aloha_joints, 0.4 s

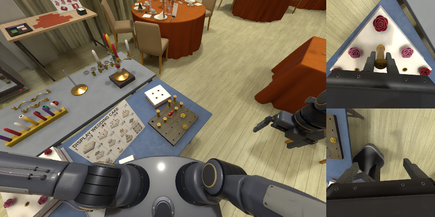R joints 13 -22 -22 114 -25 75 4, 198 -436 381, 0 0 -100, -57 -82 0, 110. L joints 80 48 -18 54 15 60 -7, 80 781 129, 0 0 -100, 100 -4 0, 24. Torso joints 580. Base. Head -1 56. Camera 41 -1 829, 56 -1 -83, -3 -100 0
[1.396, 0.831, -0.311, 0.943, 0.265, 1.045, -0.129, 0.22, 0.229, -0.380, -0.392, 1.993, -0.442, 1.314, 0.070, 1.00, 0.580, 0.000, 0.000, 0.000, -0.026, 0.977]

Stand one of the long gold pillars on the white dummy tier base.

[1.400, 0.857, -0.307, 0.937, 0.270, 1.028, -0.131, 0.18, 0.229, -0.381, -0.390, 1.993, -0.442, 1.316, 0.072, 1.00, 0.579, 0.000, 0.000, 0.000, -0.026, 0.977]
